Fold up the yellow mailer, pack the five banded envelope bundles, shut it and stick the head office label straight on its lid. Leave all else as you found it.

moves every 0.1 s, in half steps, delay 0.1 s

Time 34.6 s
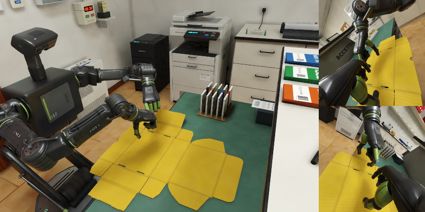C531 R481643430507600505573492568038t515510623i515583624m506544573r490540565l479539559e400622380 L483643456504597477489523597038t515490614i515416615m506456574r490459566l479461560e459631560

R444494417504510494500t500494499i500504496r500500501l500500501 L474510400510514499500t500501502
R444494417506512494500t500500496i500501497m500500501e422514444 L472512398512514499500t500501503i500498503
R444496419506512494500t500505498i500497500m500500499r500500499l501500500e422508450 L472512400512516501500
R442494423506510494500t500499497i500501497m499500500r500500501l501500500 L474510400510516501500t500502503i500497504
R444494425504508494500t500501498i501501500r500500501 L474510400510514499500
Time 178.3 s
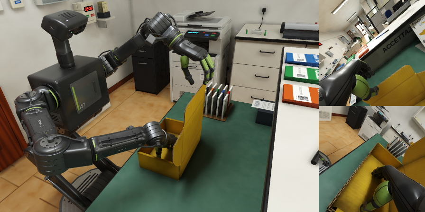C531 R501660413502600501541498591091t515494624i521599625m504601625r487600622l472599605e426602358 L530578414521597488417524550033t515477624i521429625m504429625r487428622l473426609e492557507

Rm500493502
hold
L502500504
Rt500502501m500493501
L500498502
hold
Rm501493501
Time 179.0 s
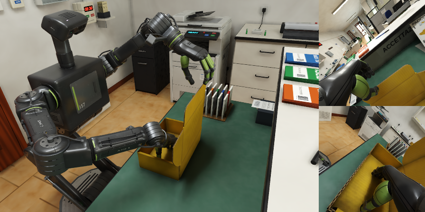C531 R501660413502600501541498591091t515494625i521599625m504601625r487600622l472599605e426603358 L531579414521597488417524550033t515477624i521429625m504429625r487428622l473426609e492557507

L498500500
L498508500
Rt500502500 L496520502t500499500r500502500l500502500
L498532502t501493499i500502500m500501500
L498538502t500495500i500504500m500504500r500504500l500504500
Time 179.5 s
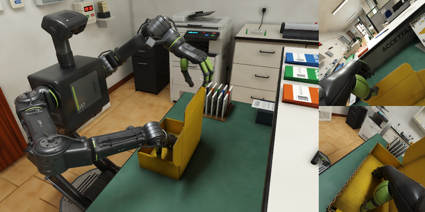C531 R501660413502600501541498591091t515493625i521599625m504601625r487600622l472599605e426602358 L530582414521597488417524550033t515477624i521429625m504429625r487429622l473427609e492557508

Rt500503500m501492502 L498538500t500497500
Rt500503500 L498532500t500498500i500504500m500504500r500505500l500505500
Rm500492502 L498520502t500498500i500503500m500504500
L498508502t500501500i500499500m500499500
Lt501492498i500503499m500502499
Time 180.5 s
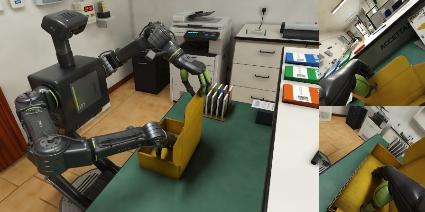C531 R501660413502600502541498591092t515493624i521599625m504601625r487600622l472599605e426603358 L530590414521597488417524550015t515467624i521437625m504437625r487438622l473436609e495561509

Rm501491501 Lt500496499i500504499m500502499
Rt500504501 Lt501490497i500507498m500504499
Lt500494498r500504500l499505500
Lt500494498
Lt501487494i499508497m500503499
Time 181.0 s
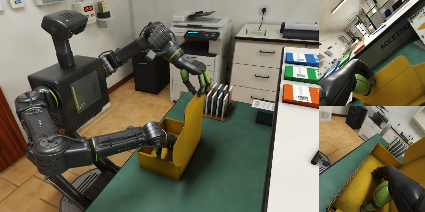C531 R501660413502600501541498591092t515493624i521599625m504600625r487600622l472599605e426603358 L530590414521597488417524550001t516458621i521443624m504441624r487440622l472439609e495561509

Lt502484492i499510496m500504499
Lt502482491i499512495m500504498
L500498502t502481491i499515494m500505498r500502500l500502500
Lm501506498r500503500
Lt502481491i500516494
Li500517494m501507498r501505498l501503499
Lt502479490
Rt500504501 L498500500i498517493
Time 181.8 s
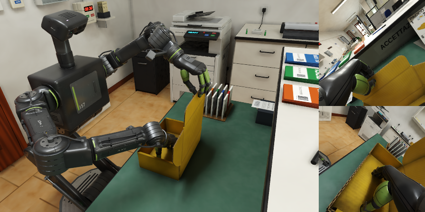C531 R501660413502600501541498591091t515493624i521599625m504600625r487600622l472599605e426602358 L530590414521597488417524550000t517456621i522444624m505444624r487444622l472442609e495561509

hold
hold
L498502502498498496500
Rm500491502 L496502504493498489500
L492502505489500481500e500494522
L489504507484500475500e500494526
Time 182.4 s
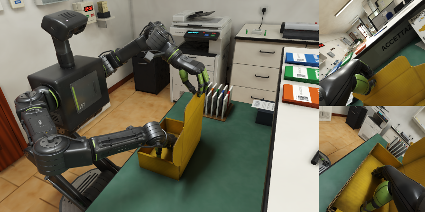C531 R501660413502600501541498591091t515494624i521599625m504601625r487600622l472599605e426602358 L529590414526595484418531549000t516456621i522444625m505444624r488445621l472443609e495561511

L487506507482500471500e502500526
L487508507480500468500e504504520
Rt501504501 L490510505480498468500
Rm501490501 L490512505480498470500
L490516505480498470500
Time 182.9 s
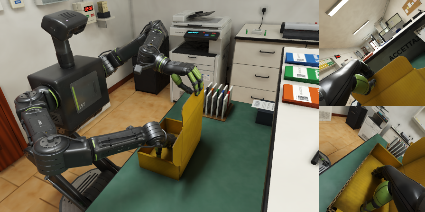C531 R501660413502600501541498591091t515494624i521599625m504600625r487600622l472599605e426603358 L527591416552580469432560541000t516456621i522444625m505444624r488444622l472440610e496561517

L490518505480498470500t502478489i498517492m500507496r500503499l501504499
L492520505480500470500e511522491
L494522504480500470500
L494524502480498468500
L496526502480498468500
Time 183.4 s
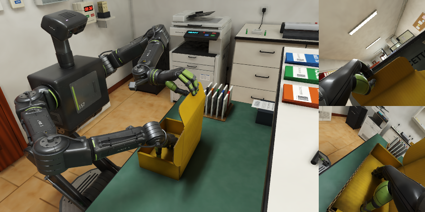C531 R501660413502600501541498591091t515494624i521599625m504600625r487600622l472599605e426603358 L525592417572555457453584529000t516456621i521443625m505444624r487444622l472439610e499566517

L496526502480500470500e512536473
L496526502478500470500t503480490i499518492m500508496r501505498e510534471
L498526502478500470500e511540467
Rm501491501 L498526500478500470500e512550469
L498530500480500472500e514564473
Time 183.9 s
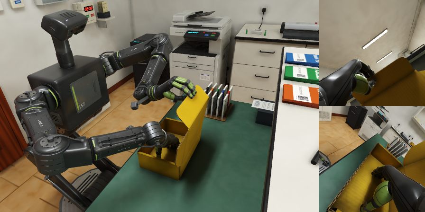C531 R501660413502600501541498591091t515494624i521599625m504600625r487600622l472599605e426603358 L524596417584523450481597513000t516456621i522444625m504444624r488443622l473439610e502575510

L500536498482500475500e516576479
L502544498487500483500e513572487
L502552496492500493500e510568495
Rm501491501 L506552494e508566499
Rt501503501 L513548491t503478489i497518491m500509496r500504499l500501500e506560502
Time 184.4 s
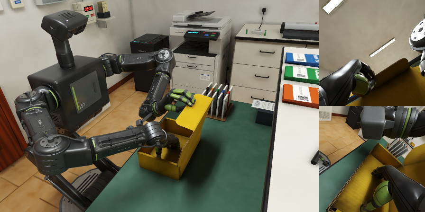C531 R501660413502600501541498591091t515494624i521599625m504600625r487600622l472599605e426603358 L525606417586504449497600502000t516457622i522445625m504444624r488444622l473443609e505592506

L506526494502502502500t502482493i497514494m500507498r500502499e503534508
L492494503504502506500t502487495i499511496m500505499
L485476509505500508500t502493497i502506498m501502499r500501500
L487476507505500508500t501498499i501500500m501500500l500501500
L492484503505500508500t500501499i501498500m500498500r500498500l500499500
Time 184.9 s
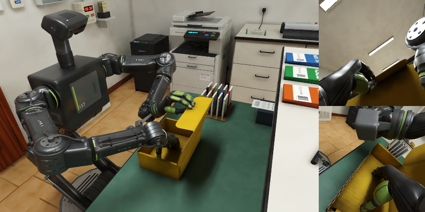C531 R501660413502600501541498591091t515494625i521599625m504600625r487600622l472599605e426602358 L524607417586508449493600504000t516459623i521445625m504444624r488444622l473443609e506598508

L494486504505500508500l500498500
L494484504505500510500i500498500m500498500r500497500l500497500
L492484503505500510500t500501500i500499500
Rm501492502 L485476507509500515500t500511501i500490500m500490500r500491500l499490500
L479466510514500523500t500513502i500489500m500488500r500491500l499490500e497460518
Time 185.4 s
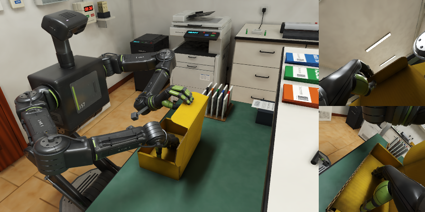C531 R501660413502600501541498591091t515494625i521599625m504600625r487600622l472599605e426602358 L522603418584519450484598510004t516460622i521441625m504441624r488441622l473441609e506594511

Rm500492502 L467456517516500527500i500490500l500492500e494452520
Rt500503500 L450454522518500529500t499506501i500497500m500498501l500496500e493452517
L450462524516500525500i500501501r500499500e491460511
L460470519512500521500e493468510
Rt500503500 L477482512507500513500
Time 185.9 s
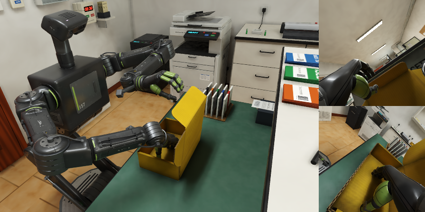C531 R501660413502600501541498591091t515494624i521599625m504600625r487600622l472599605e426603358 L511594423576546454460589524027t515473624i521431626m504432625r488432622l473430609e505583516

L492492505504500504500i500501500
hold
L500498500
Rt500503501
L503502510502502502500
Rt500504501i500499501m501490501r500499500l499500500 L508508527504506506500m500501500l500501500
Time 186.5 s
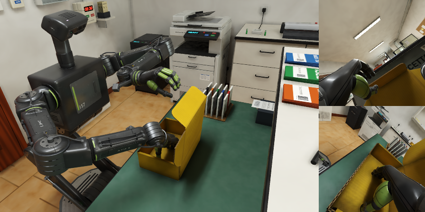C531 R501660413502600502541498591091t515494624i521599625m504600625r487600622l472599605e426603358 L509592424574550456457586526026t515473624i521432626m504432625r488432622l473430609e504580517

R494512498t500504501 L516514547507510511500
R494504498t500505501i500498501m501491501l500498501 L523520566513512515500i500501500m500501500r500501500e494508610
R494494498t500509501i500496500m500496500r500497500 L526522576515514517500t500498500i500503499e482508629
R494480498t500520502i500490501m500495500r500495500l500498501 L526522578515516517500t501493499i500506499m500502500r500502500l500501500e470516634
R496468500t501533499i499483501m500494500r500495500 L524524578515516517500t500499500i500503499m500501500e460524631
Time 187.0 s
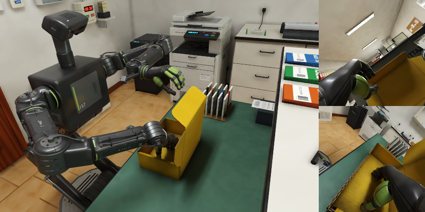C531 R501659413501600501541499591083t515498625i521597626m505596626r487599622l472597606e426602358 L514598438564562454451579537025t515473624i521433626m504433625r488433622l473431609e502583540

R498462502t502533496i499482500m500492499r500495500l500497501 L524524576515516517500t501494499i500504499m500502499l500501500e451526621
R498462502t500489498i500502499m500497500r500496500l500497501 L526522576515514517500t500502501i500498501m500501500l500501500e444524608
R498464500t499485500i501500499m500492500r500489500l500493502 L528524576515514519500i500498501r500501500l500501500e438524596
R498464498t499478500i501507499m500499500r500496500l500497501 L523520564513514517500t500501500i500499500
R498466500t500494500m500499500l500497501 L516514547509512511500t500501500i500499500
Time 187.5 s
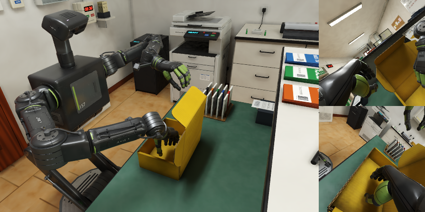C531 R500650413500600500541500591057t515514625i521585626m504588626r487590622l472592608e426597358 L521605460545578456445563555019t515470624i521436626m504435625r488434622l473432609e488589572

R498466498t500498500i500501500m500499500r500499500l500498500 L508508527506506506500
R498464498t500501500m500499500r500499500l500497500 L501502510
R496464496502500500500t500504500r500495500l500496500 L498498502
R494464494502502500500t500515499i500493500m500497500r500495500l500496500
R485464481506506500500t500504500i500496500m500495500r500495500l500496500e479486488
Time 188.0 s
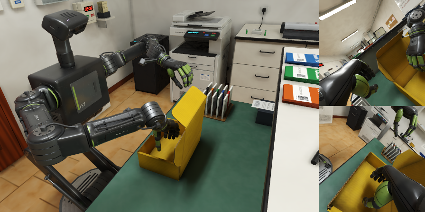C531 R500641413500600500541500591061t515510625i521585626m504586625r487585622l473586609e425594358 L523608467538582457445557561020t515471624i521435625m504435625r488435622l473432609e482592578

R473464464514512499500t500501500i500496500e458492475
R462470445520516500500t500499500m500499500
R453476434526520498500t500499500m500499500r500499500l500499500
R449480428528522498500t500503500i500498500m500499500
R449480428528522500500t500499500r500499500
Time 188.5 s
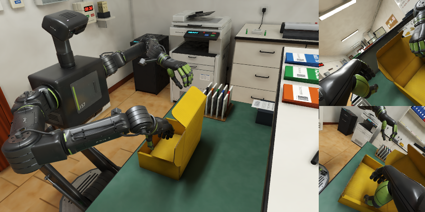C531 R493632402502599515552486584050t515516624i521580626m504581625r487581622l473582609e411594350 L523608467538582457445557561020t515471624i521435625m504435625r488435622l473432609e482592578

R449480430526522500500t500502500r500499500e417514478
R449482430526522500500t500499500m500498500r500498500l500499500
R451480430528522500500r500499500
R451482428528522500500i500499500m500498500r500499500
R457486438524520500500
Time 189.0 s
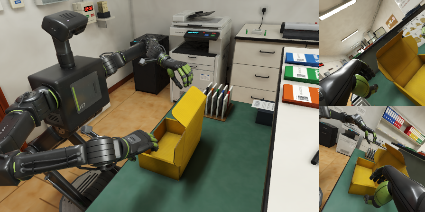C531 R480627383508592539568466565047t515516624i521579626m504579626r487579622l473581609e388600343 L523608467538582458445557561020t515471624i521435625m504435625r488435622l473432609e482592578

R465488455518516499500
R480490474510508499500
R493496491
hold
hold
